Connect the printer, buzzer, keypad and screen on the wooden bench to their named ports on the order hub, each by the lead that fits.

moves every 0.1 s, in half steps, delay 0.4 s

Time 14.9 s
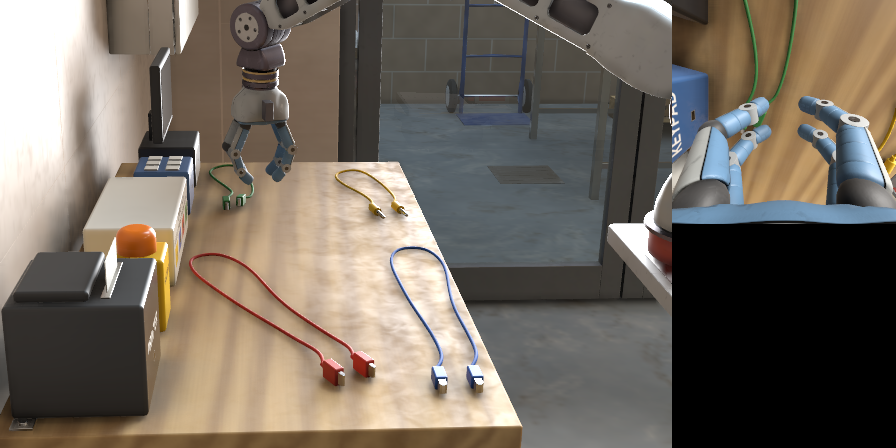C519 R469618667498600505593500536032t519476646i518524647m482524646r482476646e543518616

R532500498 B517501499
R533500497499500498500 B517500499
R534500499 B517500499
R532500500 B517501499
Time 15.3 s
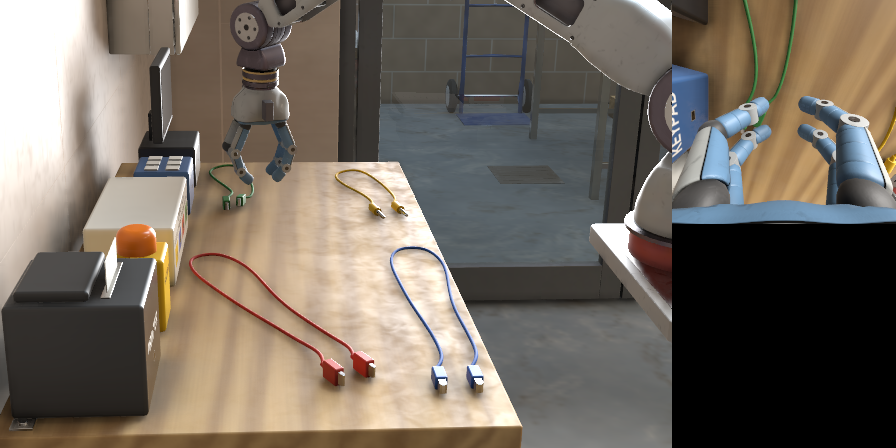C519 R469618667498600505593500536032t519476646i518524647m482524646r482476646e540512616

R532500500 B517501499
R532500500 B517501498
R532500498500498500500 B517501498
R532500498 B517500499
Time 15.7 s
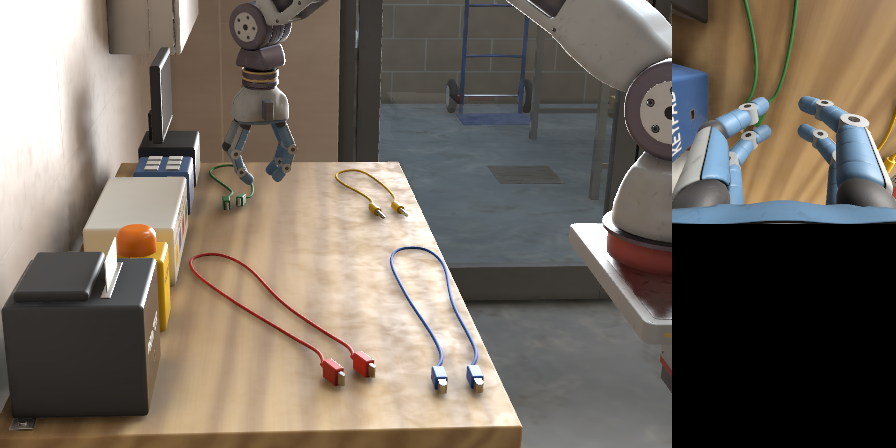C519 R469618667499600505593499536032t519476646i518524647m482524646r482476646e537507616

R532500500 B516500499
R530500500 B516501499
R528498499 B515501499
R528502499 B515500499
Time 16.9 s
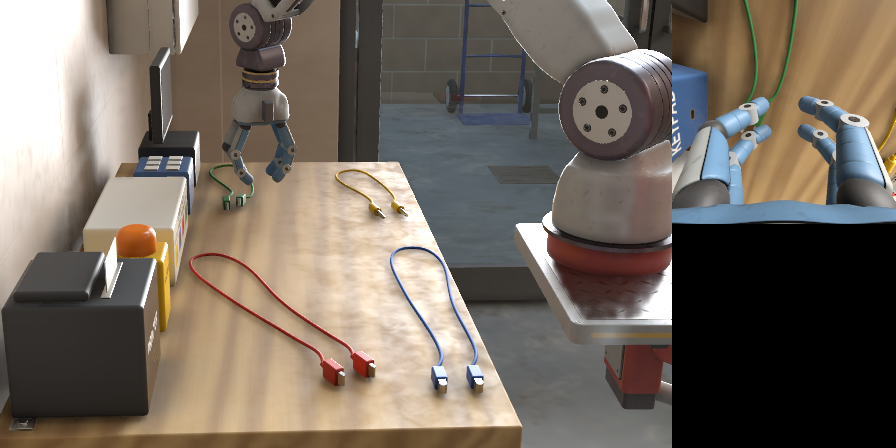C519 R469618666498600505593500536032t519476646i518524647m482524646r482476646e527496615

R512502502 B506500499
R509500501 B505500499
R506500499 B504500500
R504500500 B503501500
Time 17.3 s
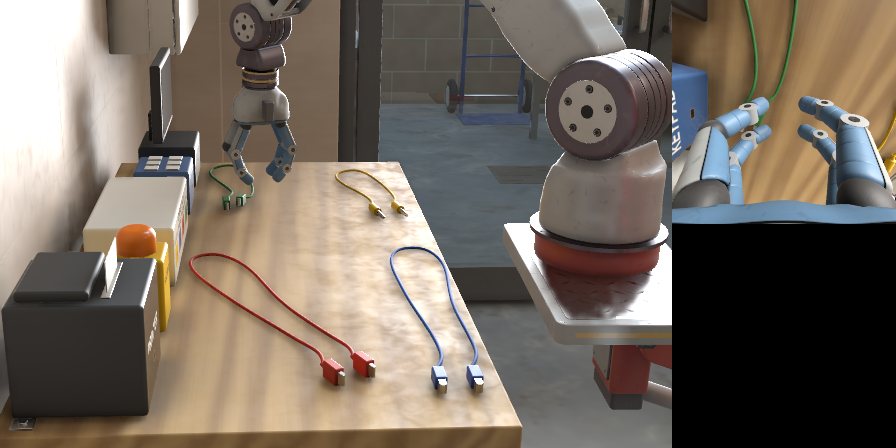C519 R469617666498600505593500536032t519476646i518524647m482524646r482476646e525494615

hold
R502498499
hold
R500500500
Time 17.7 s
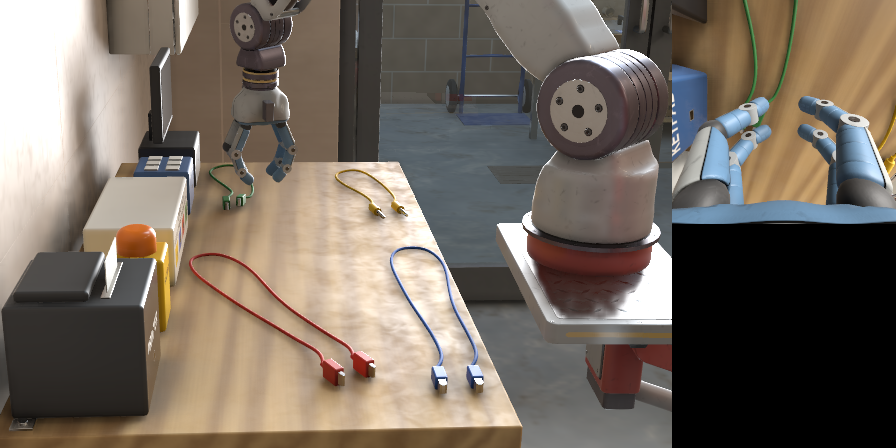C519 R469618667498600505593500536032t519476646i518524647m482524646r482476646e524493616

hold
hold
R498500501500502500500
R493500499500512500500
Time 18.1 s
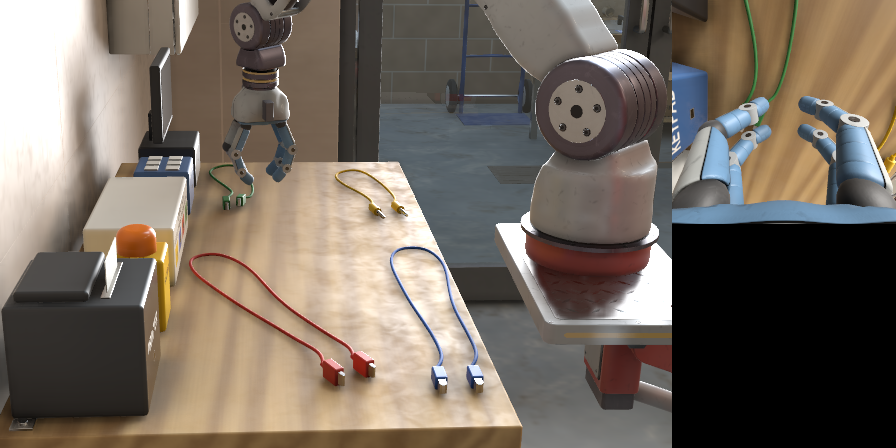C519 R469617666498600505593500536032t519476646i518524647m482524646r482476646e524493615

R487502499497522499500
R482502499496534500500
R480502500496544500500
R480500498496546500500
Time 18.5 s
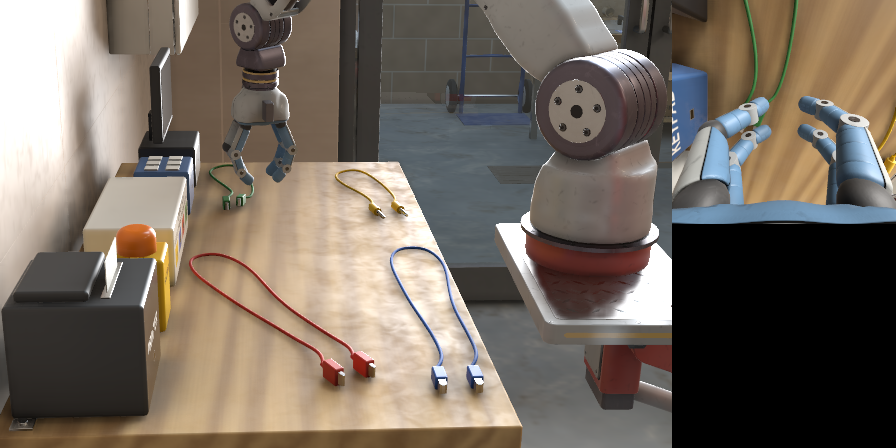C519 R469618667498600505593500536032t519476646i518524647m482524646r482476646e524493615

R481502497496542500500
R484502498496532500500
R487502499498522501500
R493500499498512501500
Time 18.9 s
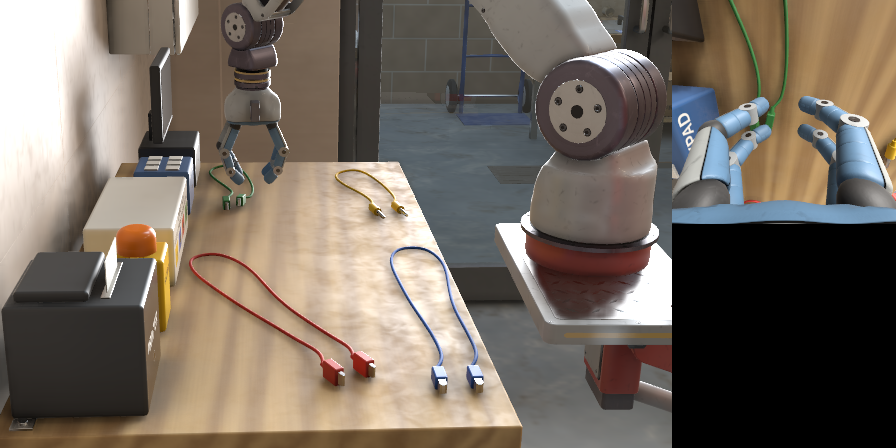C519 R466618666500600503599500513032t519476646i518524647m482524646r482476646e522496616

hold
hold
R500504500t500501500i500498500m500499500r500501500
R500506500500496500500t500505500i500495500m500496500r500505500
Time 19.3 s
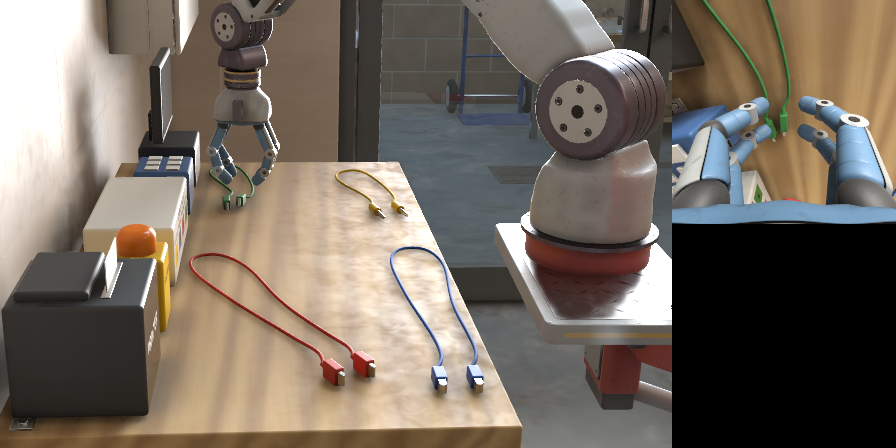C519 R462618666500600500599500489032t519476646i518524647m482524646r482476646e519498617

R502508499i500495500
R502508499502496499500t500505500i500495500m500496500r500504500
R502510499502496499500t500504500i500496500m500496500r500504500
R499510498500496500500m500496500
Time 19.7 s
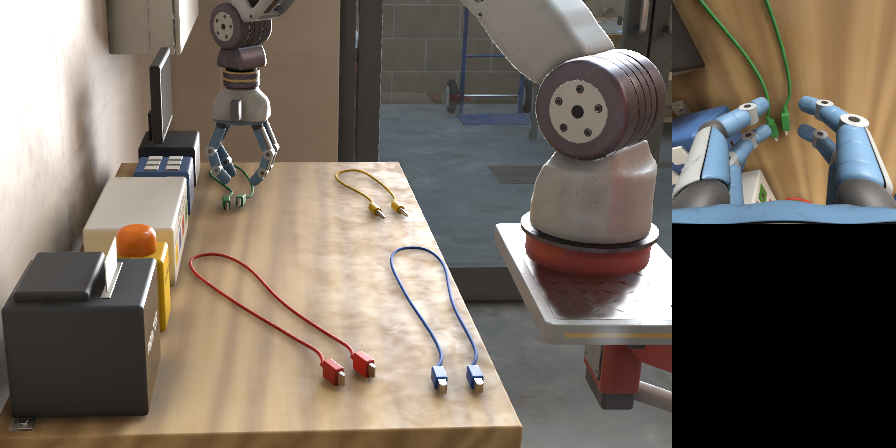C519 R462618666500600500599500486032t519476646i518524647m482524646r482476646e519498617

R500516500t500508497i500487495m500488496r500512496
R500524500t500500501i500499500m500500501r500501500
R500528500t500498501m500501501r500499501
R500522500
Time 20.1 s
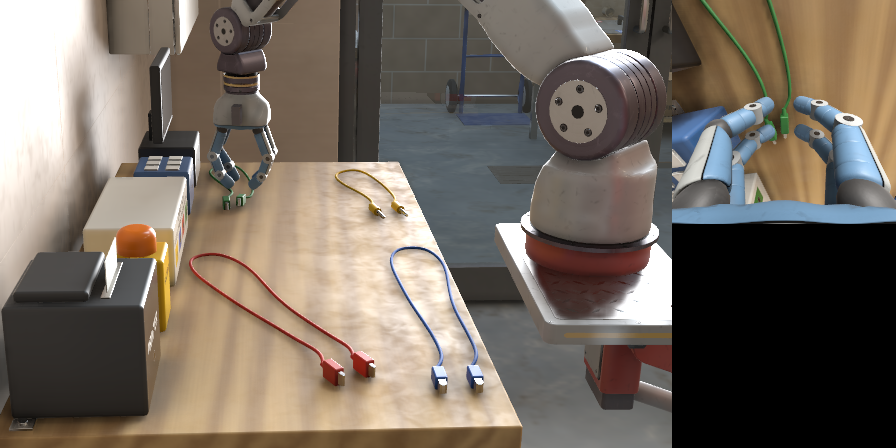C519 R462620666500600501599500489020t519482646i518518647m482520646r482481646e519499617

R500512500
hold
hold
Rt500502500i500498500m500499500r500502500
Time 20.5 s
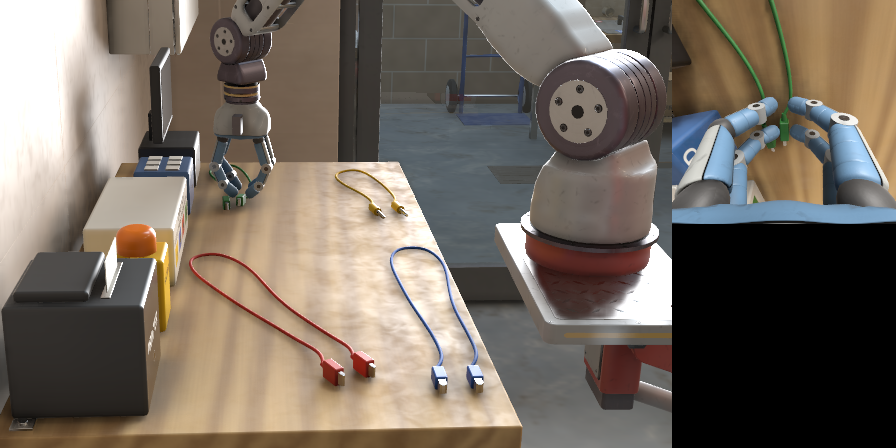C519 R462625666500600500600500490013t519485647i518514646m482515646r482486646e517501618

Rt500506500i500495500m500496500r500505500
Ri500495500
Rt500506500i500495500m500496500r500505500
Rt500506500i500495500m500500501r500501500
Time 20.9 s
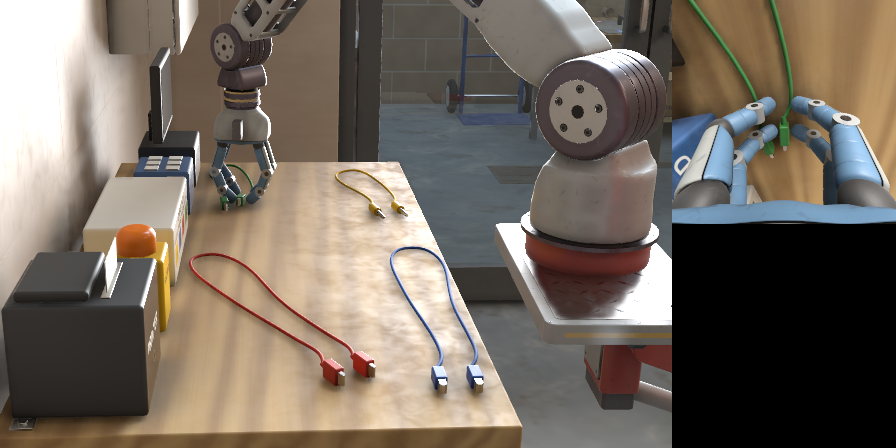C519 R462626666500600500600500490017t519483647i518516647m482516646r482484647e517502618

Rt500505500i500494500m500501500
Rt500506500i500494500
Rt500506499i500494499m500500499
Rt500506499i500493499
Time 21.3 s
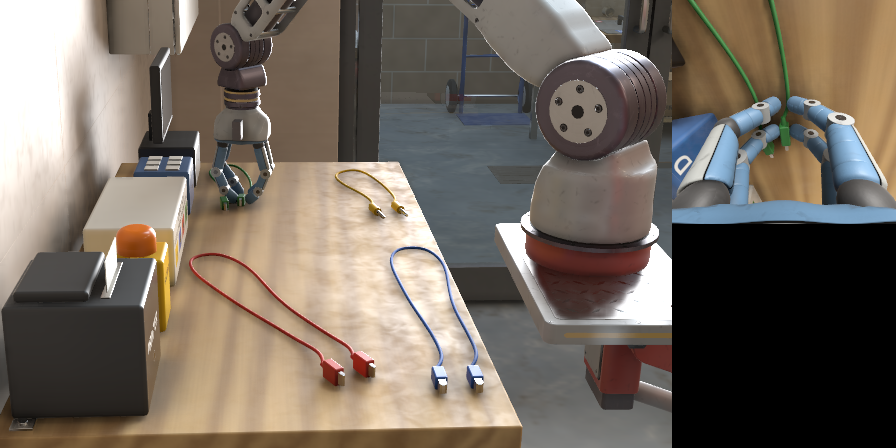C519 R462626666500600500600500490005t519490647i518511647m482513647r482488647e517502618

Rt500505498i500492497m500494498r500506498
Rt500517491i500474486m500477490r500524489
Rt500529480i500458469m500460475r500540473
Rt500537471i500449453m500452461r500549459
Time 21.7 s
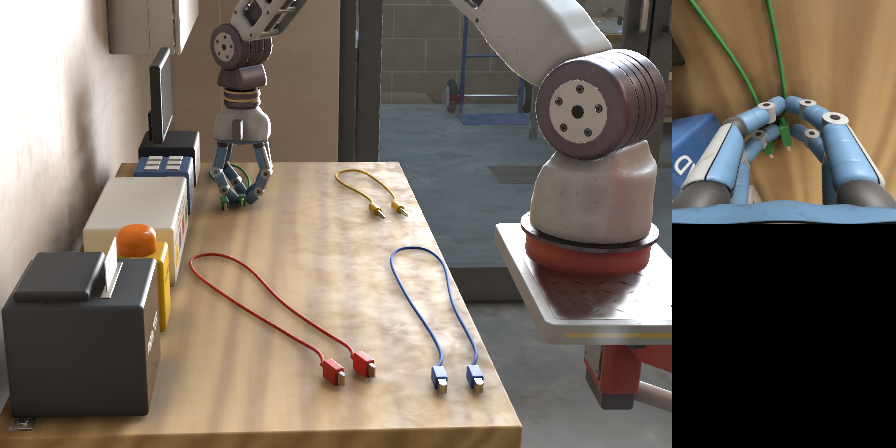C519 R462626666500600500600500490000t519495647i518508648m482515647r482487647e517502618

Rt500536471r500548459
Rt500535472
R500490500500498500500m500453462
R502472499
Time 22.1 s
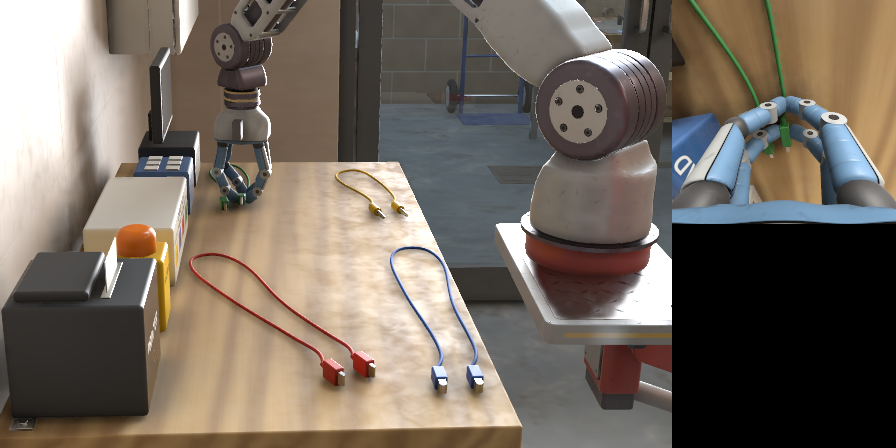C519 R462626666500600500600500490000t519498646i518507648m482511646r482490646e517502618

R517462493500494500500
R545466483500486500500
R558488477500480500500
R550520481500482500500
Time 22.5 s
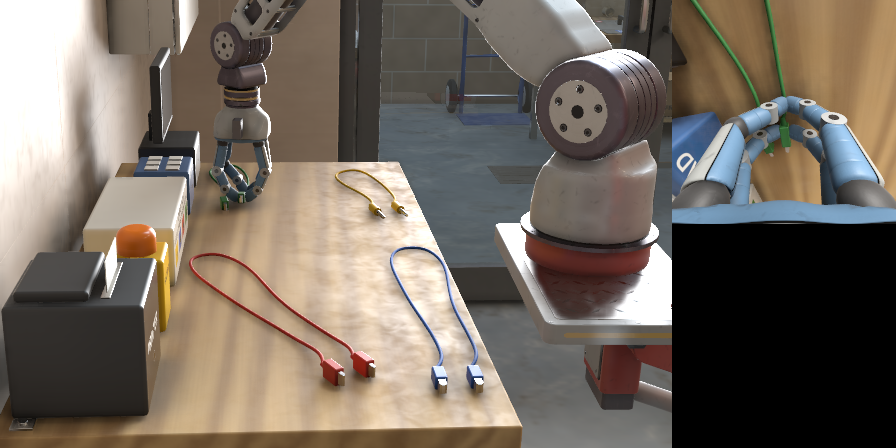C519 R462625666500600500600500491000t519499646i518507648m482511645r482490646e517502618

R532538488500488500500
R516532496
R504520498t500530477i500453459m500457467r500544465
Rt500513490i500472481m500473485r500527484
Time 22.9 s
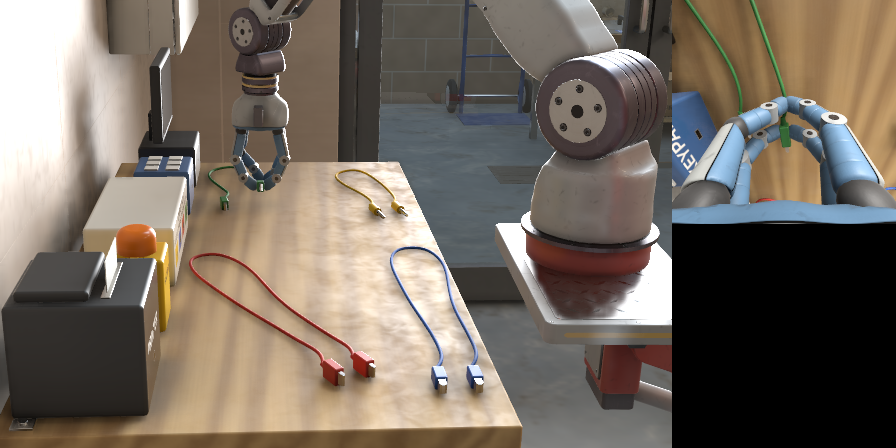C519 R471620662500600500600500501000t519499646i518507648m482511645r482490646e523494615

Rt500491499i500500496m500498498r500501497
Rt500483501i500512499m500508501r500491500
Ri500515500m500509501r500491500
Ri500512502m500509502r500491502
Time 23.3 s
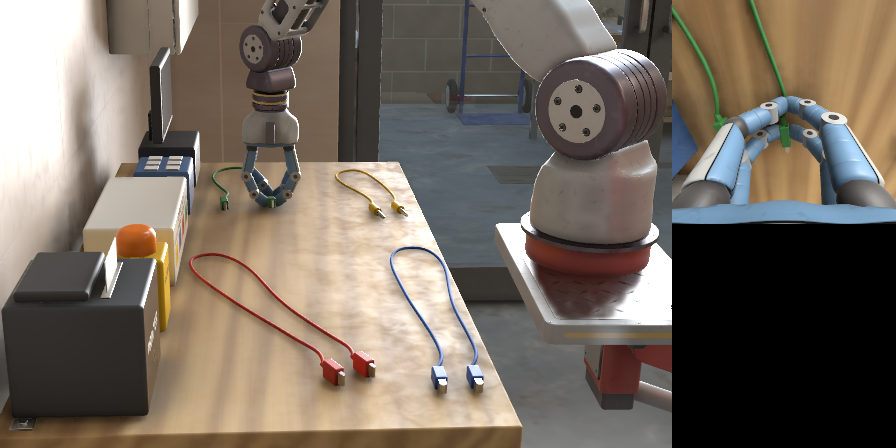C519 R474626661500600500600500505000t519498646i518507648m482511645r482490646e523495617

Ri500505501m500503501r500497501
hold
R500496500t500496500i500504500m500502500r500498500
R500486500t500495500i500505500m500504500r500496500
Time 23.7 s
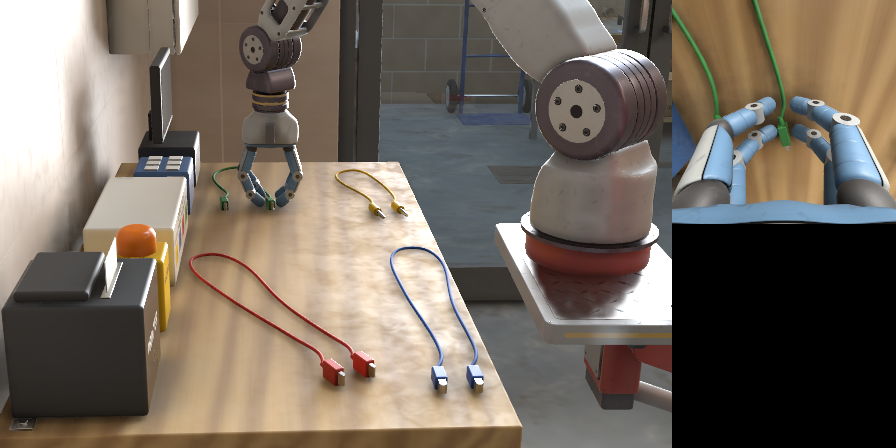C519 R474626661500600500600500505019t519482646i518517646m482518646r482482646e523495617

R500474500504500498500i500504500
R499466498506500499500
R499468498507500501500
R501474497
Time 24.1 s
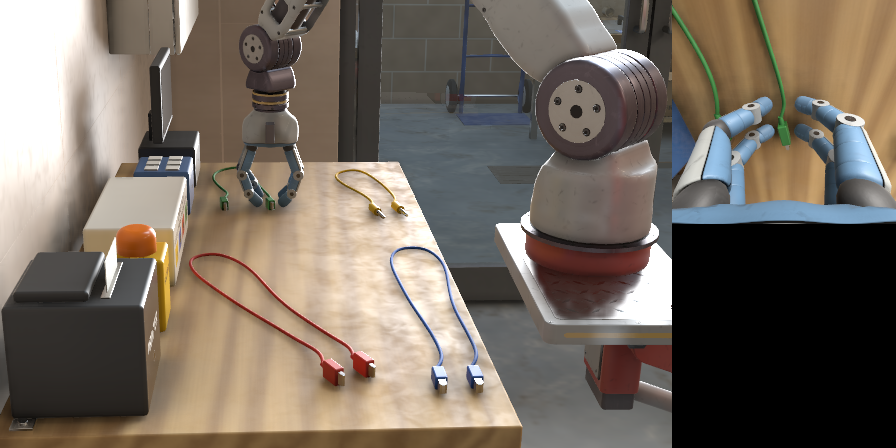C519 R474626661500600500600500505026t519479647i518521647m482521647r482479647e523495616

R500486496504500498500
R501494497502500499500
hold
hold
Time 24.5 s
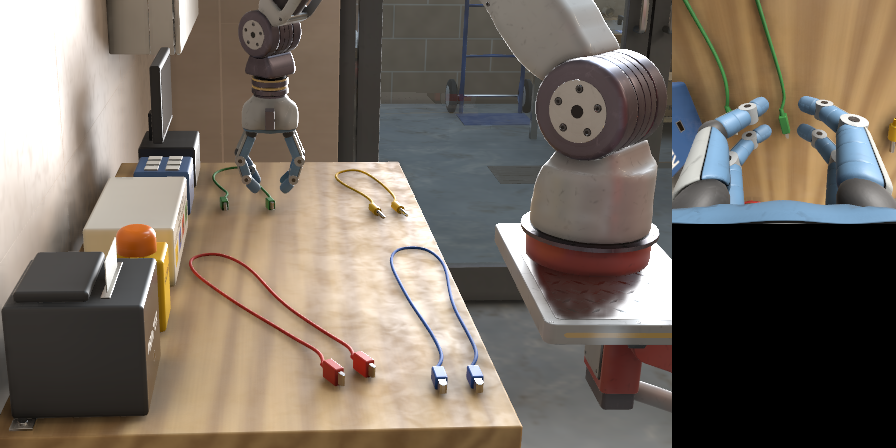C519 R474619661500600504600500505032t519476647i518524647m482524647r482476647e525491613

hold
R492502497502492488500t500503500i500496500m500496500r500504500
R484506494501484478500t500505500i500495500m500494500r500506500
R480508493503482472500t500505500i500495500
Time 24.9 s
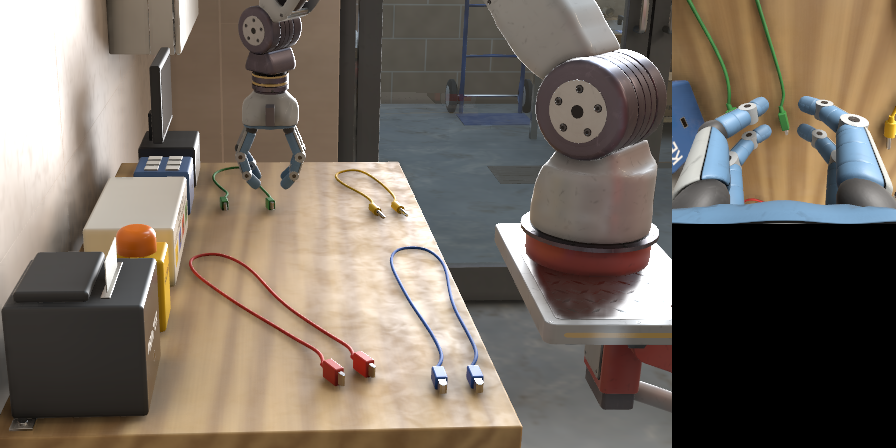C519 R474618660500600505600500505032t519476647i518524647m482524647r482476647e526489612

R482506494505482472500t500505500i500495500m500494500r500506500
R482508493505482472500t500503499i500495498m500494498r500506498
R484510494505484476500t500515494i500478491m500477490r500523490
R491516495504490485500t500502500i500499500m500499500r500501500
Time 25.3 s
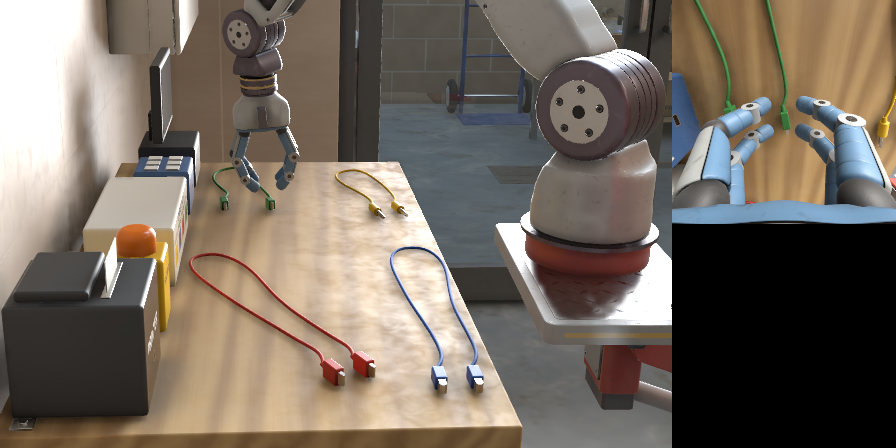C519 R472619660510599506599489512025t519480647i518520647m482520647r482480647e522492612

R497520499t500508497i500488496m500488495r500512495
R500522500t500494503i500509504m500509503r500491503
R500518500i500507503m500508503r500492503
R500512500
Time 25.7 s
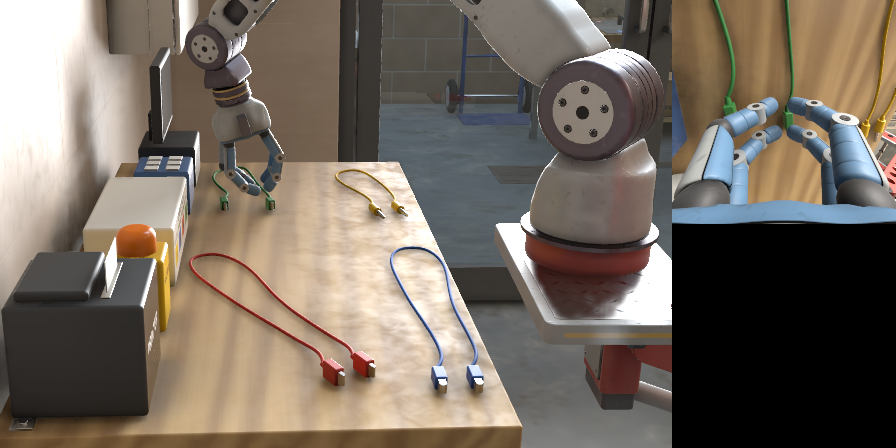C519 R469620658527596512593471523001t519490643i518507642m482506643r482493643e514499610

hold
Rm500504501
Rm500503501
hold
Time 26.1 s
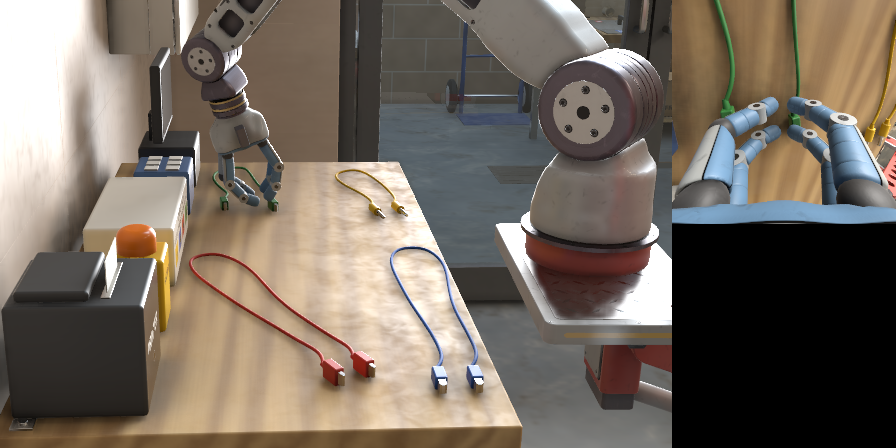C519 R469624658528595513592470524011t519486646i518513646m482512645r482486646e511502610

hold
R500502500
R500506500
hold
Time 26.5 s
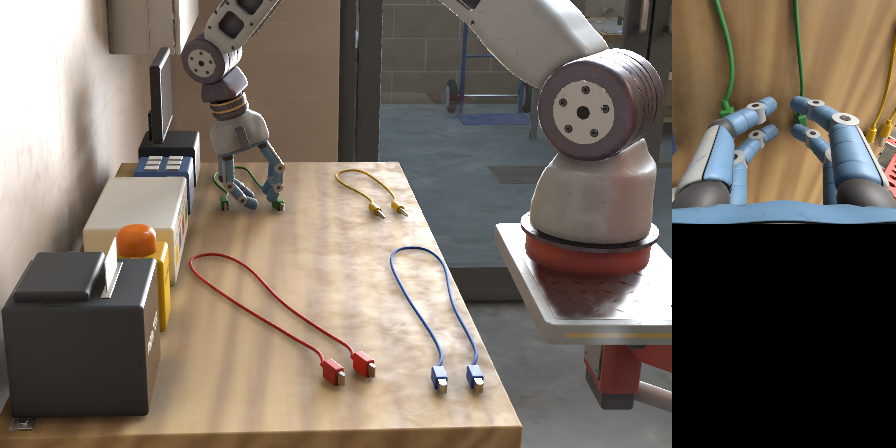C519 R469625658528595513592470524014t519485646i518515646m482516647r482484647e511502610

hold
Rm500499500
hold
hold
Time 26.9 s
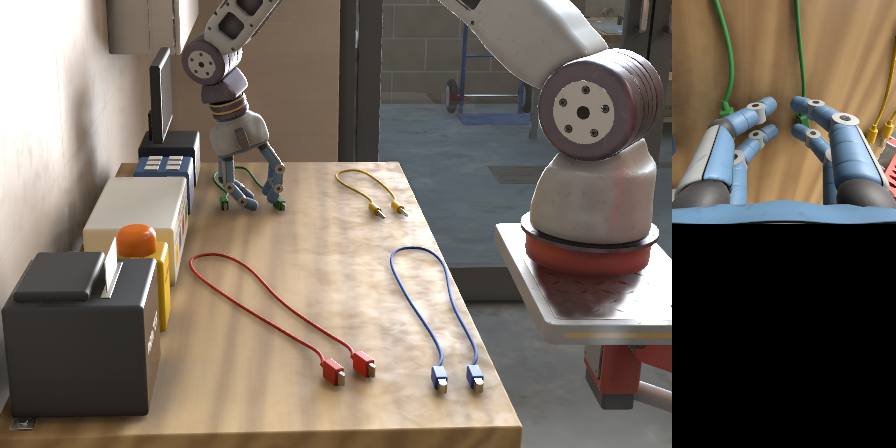C519 R469625658528595513592470524014t519485646i518515646m482516647r482484647e511503611

R500504500
R500506500
R500506500
R500504500
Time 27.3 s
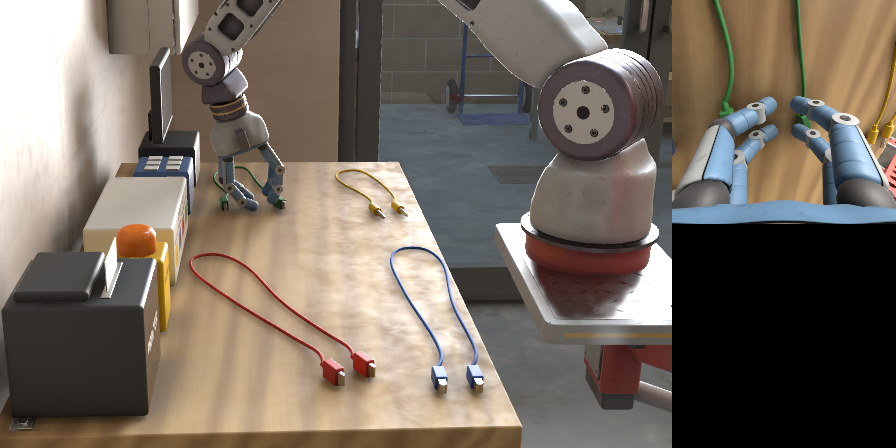C519 R469626658528595513592470524014t519485646i518515646m482516647r482484647e511503611

hold
hold
R502510495505500476500
R502516490511500459500r500498501
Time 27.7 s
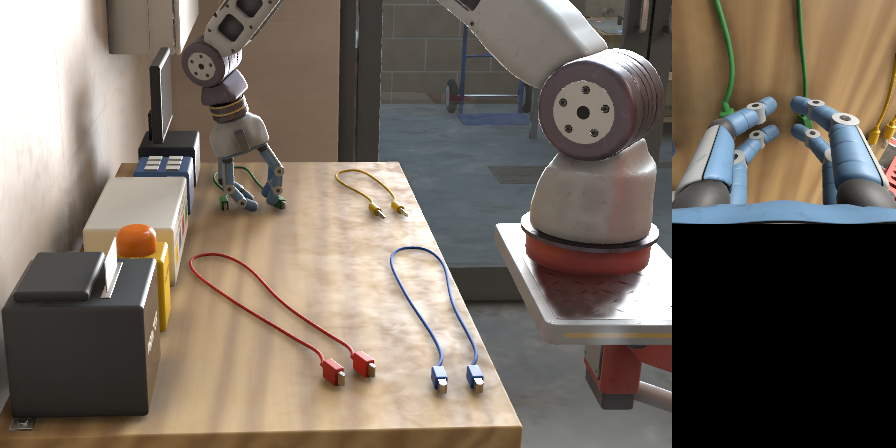C519 R469626658528595513592470524014t519485646i518515646m482516647r482486646e511503611

R503518492509500466500r500497502
R513514499t499496502r500494503
R518514501t499495503r500492504
R520514502498500501500t500494503r500490504
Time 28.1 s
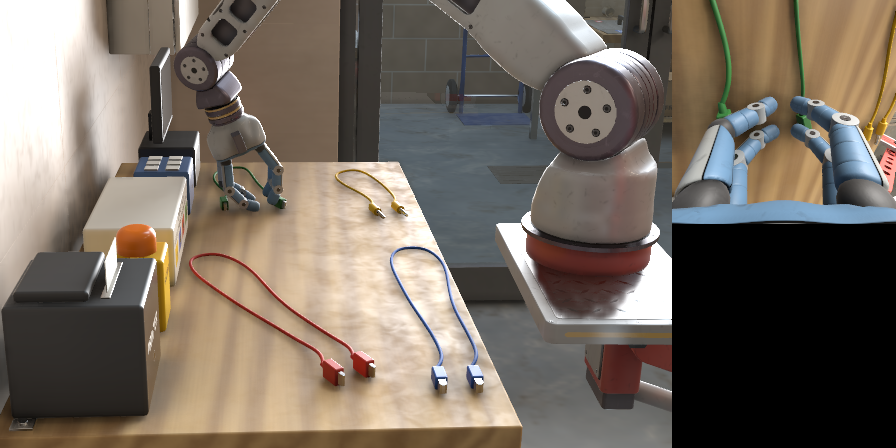C519 R469626658537592515589460523012t519487645i518515647m482516647r482488645e509505611

R520514502498500505500t500493503r500489504
R521514504498500510500t500492503r500489504
R519514505494500518500t500491503r500488505
R521518504493500525500t500496502i500499500m500499499r500494503
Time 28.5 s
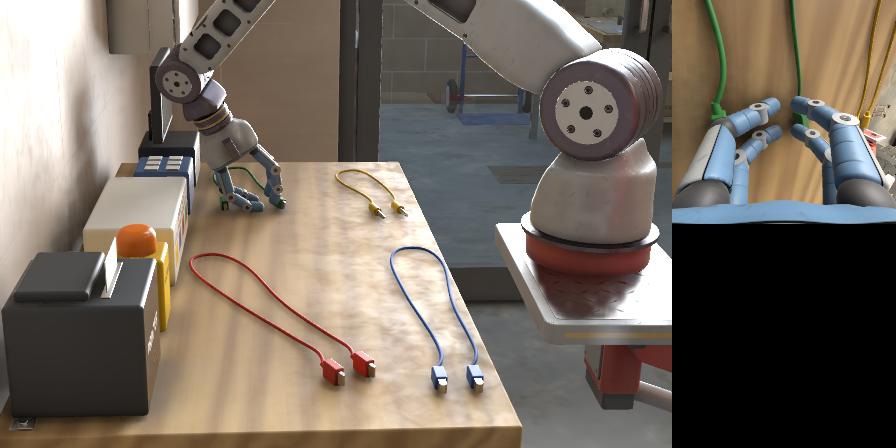C519 R470626658546587518585451522010t518489645i518515647m482516647r482490645e504511609

R523520503491500530500t500503499i500492497m500491496r500504499
R523522503488500533500t500511496i500483493m500482493r500514495
R521522504482502540500t500516493i500475488m500475488r500522490
R515520504479502544500i500482491m500482491r500516492
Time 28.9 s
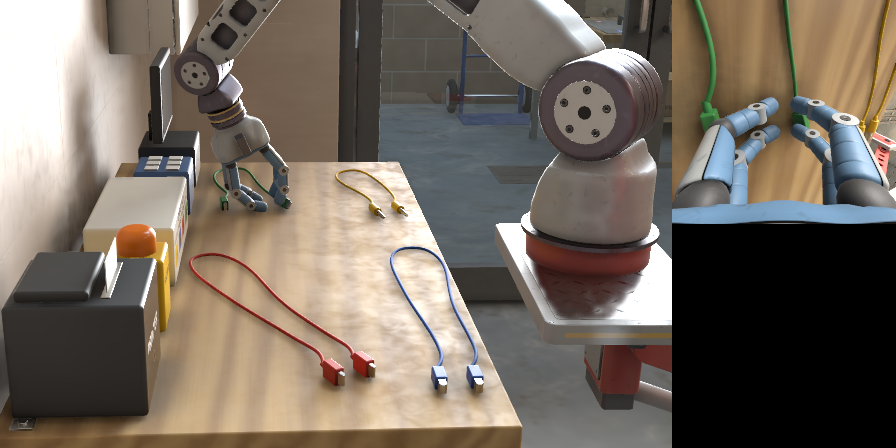C519 R473626658535592515590462523013t518486646i518515647m482515647r482487645e508506610

R510516504486502528500t500505499i500490496m500489496r500509497
R507516501494500511500t500502500i500495498m500494498r500505499
Rt500500501i500498500m500498500r500502500
Rt500498502i500500501m500500501r500500501
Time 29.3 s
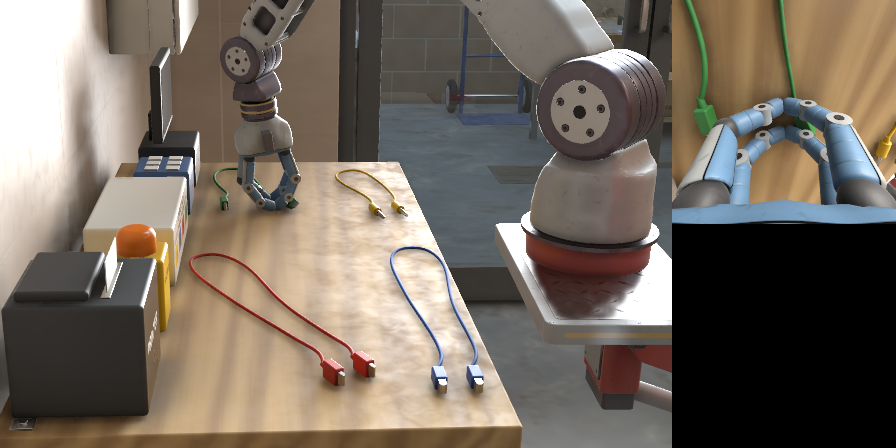C519 R475628659513599507596486525000t518494643i518505643m482506643r482495642e518497614

Rt500497503i500502502m500502502r500498502
R502514499t500496502i500503502m500503502r500497502
R502512499t501500501i500498500m500498500r500502500
R502510499t501511495i500482491m500482491r500519491
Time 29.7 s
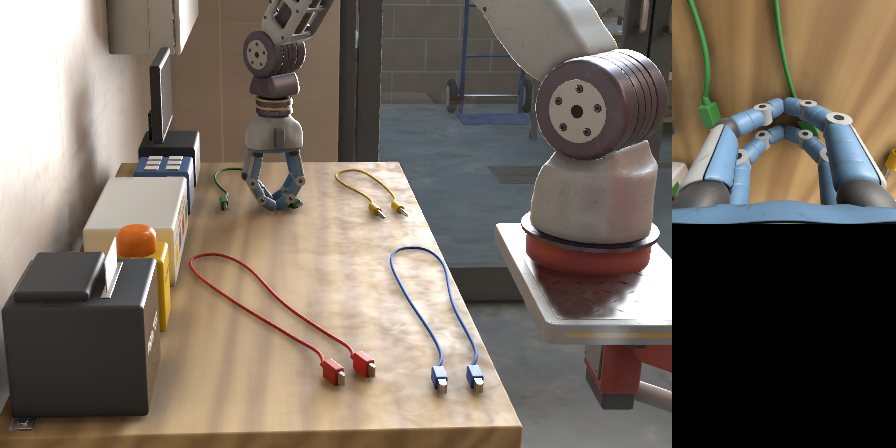C519 R475628659500600501597500525000t518494643i518506643m482505643r482494643e523495616

Rt500523486i500466476m500466476r500534477
Rt500530478i500458464m500458464r500542465
R504508498m500459465
R504496498i500460466
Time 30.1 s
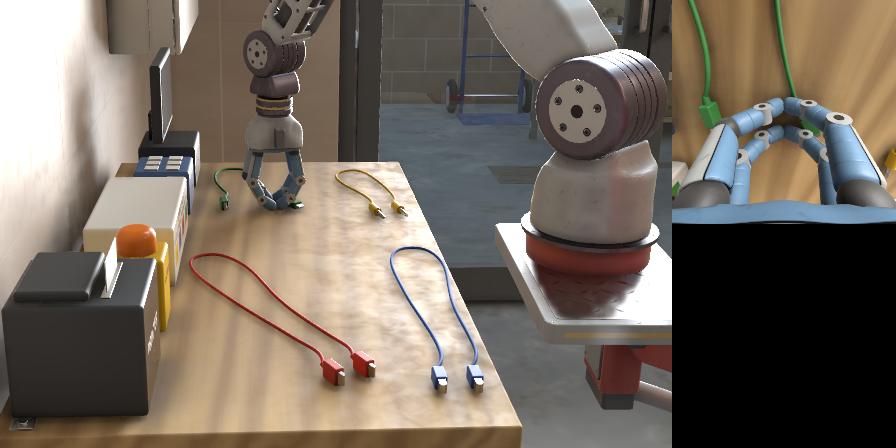C519 R475628659499600501597500525000t518494644i518506644m482506644r482493644e523494616

R502482499r500541466
R500464500
R500458500
R500472500t500495504i500503504m500503504r500497504
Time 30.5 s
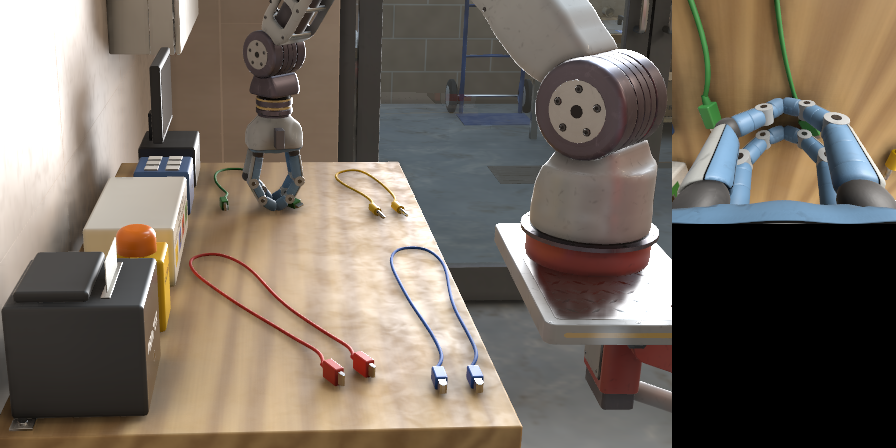C519 R476628659500600501597500525000t518495643i518504643m482504643r482495643e523494616

Rt500497504i500501504m500501504r500499504
Rt500499503i500500503
Rt500504500m500498500r500503500
Rt500505498i500493497m500493497r500507497
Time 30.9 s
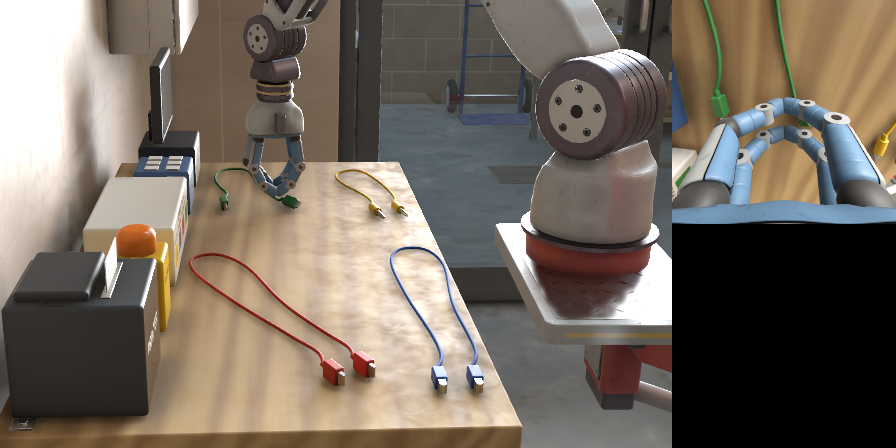C519 R476621659500600501597500525000t518495643i518504643m482504643r482495643e525491614

Rt500499499i500499498m500498498r500502498
Rt500490499i500510499m500509499r500491499
Rt500484500i500518500m500517500r500484500
Rm500516500r500484500
hold
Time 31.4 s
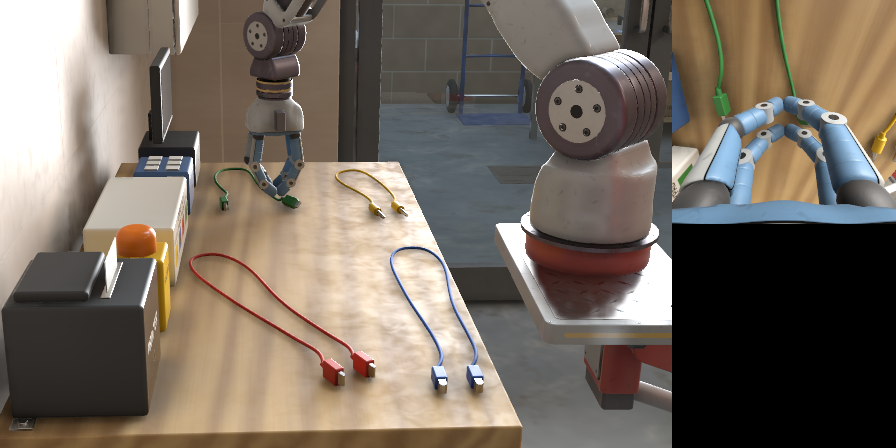C519 R476621659500600501597500525000t518493647i518506647m482506647r482494647e526490614

Rm500505500r500495500
Ri500502500
R500498500
R500494500502500499500
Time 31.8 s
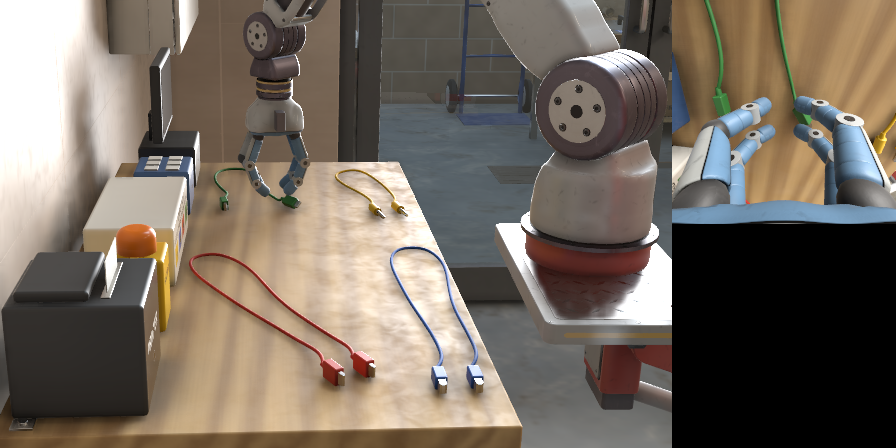C519 R476621659500600501597500525028t518478647i518521647m482521646r482479646e526490614

R500490500504500500500
R500490500507500501500
R502492499507500501500
hold
hold
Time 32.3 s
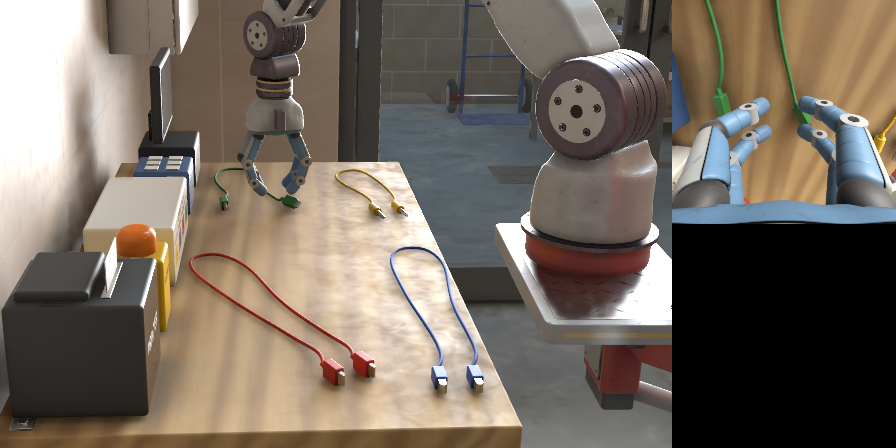C519 R476620659500600501597500525031t518476647i518524647m482524646r482476646e526490613

hold
R503504503503484492500t500504500i500496500m500497500r500503500
R507508506506466484500t500505499i500493498m500494499r500506499
R507510506509456481500t500517494i500475490m500476491r500524491
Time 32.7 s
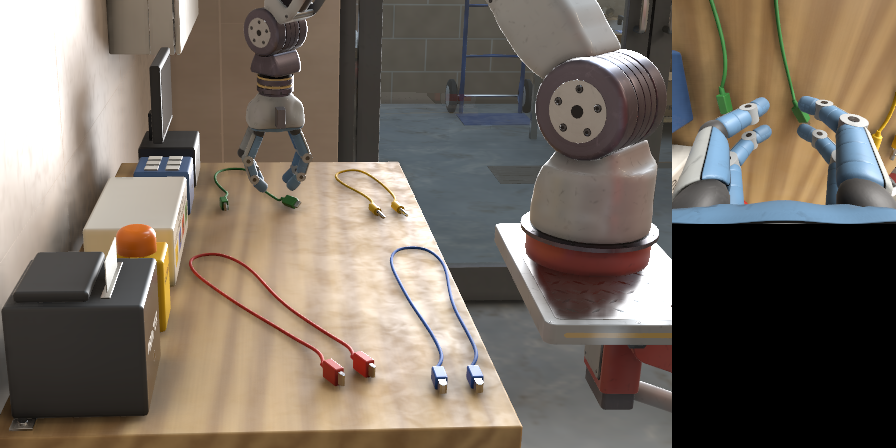C519 R476618659499600505597500525031t518476647i518524647m482524646r482476646e527488612

R509508505509456481500t500501500i500499500m500499500r500501500
R509508505512458482500
R510510504511462485500t500492503
R507518501507476491500
